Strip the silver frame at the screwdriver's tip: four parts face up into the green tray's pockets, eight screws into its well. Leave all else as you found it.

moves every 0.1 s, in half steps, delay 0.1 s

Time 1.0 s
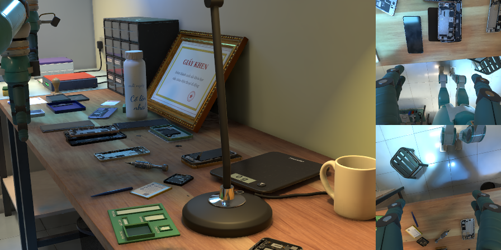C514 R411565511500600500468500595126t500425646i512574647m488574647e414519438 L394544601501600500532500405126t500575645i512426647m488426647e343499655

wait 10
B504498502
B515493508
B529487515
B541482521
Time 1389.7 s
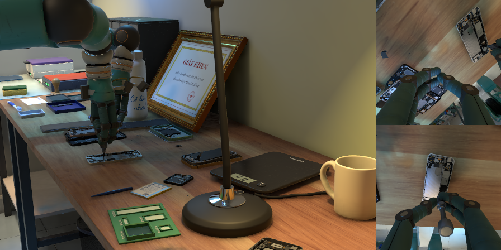C514 R446584550500600500555500417004t500491645i512509646m488513645e447509477 L447583587480595477467471410000t500506645i512496646m488497646e385523614

Rt500521489i500489495m500478489
hold
hold
hold
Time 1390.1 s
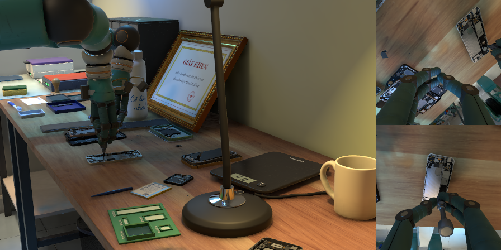C514 R446584550500600500555500417003t500491645i512509646m488513645e447509477 L447583587480595477467471410000t500506645i512496646m488497646e385523614

hold
hold
hold
hold
hold
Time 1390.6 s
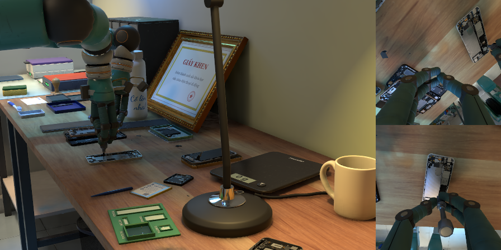C514 R446584550500600500555500417003t500491645i512509646m488513645e447509477 L447583587480595477467471410000t500506645i512496646m488497646e385523614

hold
hold
R500500500
R500496500
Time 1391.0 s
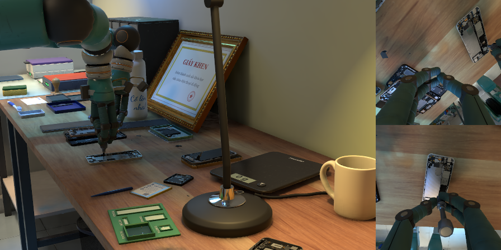C514 R446584550500600500555500417003t500491645i512509646m488513645e447509477 L447583587480595477467471410000t500506645i512496646m488497646e385523614

R500494500t500518491i500492497m500479491
Rt500514493i500495498m500483492
R500498498
R500500498
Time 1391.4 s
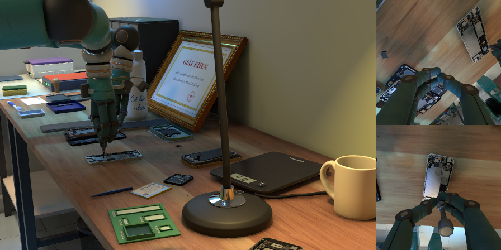C514 R446583550500600500555500417004t500490645i512509646m488513645e447509477 L447583587480595477467471410000t500506645i512496646m488497646e385523614

R500502498
R500504500
R500504500
R500504500
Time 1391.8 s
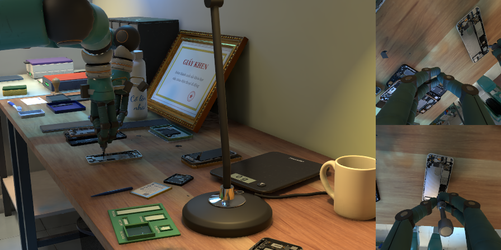C514 R446584550500600500555500416004t500490645i512509646m488513645e447509477 L447583587480595477467471410000t500506645i512496646m488497646e385523614

R500504500
R500504500
hold
Rt500516492i500493497m500481492
